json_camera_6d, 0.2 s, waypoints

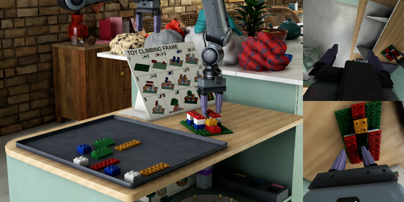R 223 35 1886, 1 97 24, -95 8 -31, 48. L -14 -312 2202, 0 97 24, 74 16 -66, 94. Base. Camera 540, 0 -97 -24
{"right": {"position": [0.223, 0.035, 1.886], "rotation": [0.324, 0.222, -0.920, -0.946, 0.082, -0.314], "gripper": 0.048}, "left": {"position": [-0.014, -0.312, 2.202], "rotation": [0.676, -0.177, 0.716, 0.737, 0.156, -0.658], "gripper": 0.094}, "base": [0.000, 0.000, 0.000]}

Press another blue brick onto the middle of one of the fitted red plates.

{"right": {"position": [0.131, 0.028, 1.817], "rotation": [0.418, 0.209, -0.884, -0.909, 0.099, -0.406], "gripper": 0.048}, "left": {"position": [-0.014, -0.312, 2.202], "rotation": [0.676, -0.177, 0.716, 0.737, 0.155, -0.658], "gripper": 0.094}, "base": [0.000, 0.000, 0.000]}
